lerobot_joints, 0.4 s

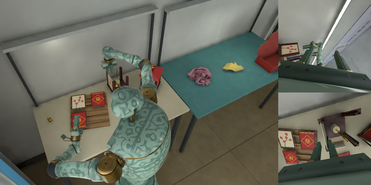R joints 82 68 -69 80 125 -121 -90, 478 -498 228, 1 0 -100, -61 -79 0, 22. L joints 77 19 -127 84 -72 -90 -79, 472 -35 216, 33 -78 53, -33 43 84, 64. Torso joints 388. Base. Camera -204 544 1445, 24 -60 -77, -91 -41 3
{"right_j1.pos": 82.2, "right_j2.pos": 68.2, "right_j3.pos": -69.0, "right_j4.pos": 80.0, "right_j5.pos": 125.3, "right_j6.pos": -121.2, "right_j7.pos": -90.4, "right_grip.pos": 20, "left_j1.pos": 76.9, "left_j2.pos": 19.3, "left_j3.pos": -126.9, "left_j4.pos": 84.4, "left_j5.pos": -71.7, "left_j6.pos": -89.8, "left_j7.pos": -79.4, "left_grip.pos": 58, "t1.pos": 387.8, "forward.pos": 0.0, "left.pos": 0.0, "turn_left.pos": 0.0}

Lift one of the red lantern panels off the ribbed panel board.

{"right_j1.pos": 85.8, "right_j2.pos": 68.4, "right_j3.pos": -73.5, "right_j4.pos": 79.7, "right_j5.pos": 126.1, "right_j6.pos": -119.9, "right_j7.pos": -91.0, "right_grip.pos": 20, "left_j1.pos": 78.1, "left_j2.pos": 25.0, "left_j3.pos": -127.6, "left_j4.pos": 98.3, "left_j5.pos": -57.3, "left_j6.pos": -69.5, "left_j7.pos": -104.4, "left_grip.pos": 58, "t1.pos": 388.2, "forward.pos": 0.0, "left.pos": 0.0, "turn_left.pos": 0.0}
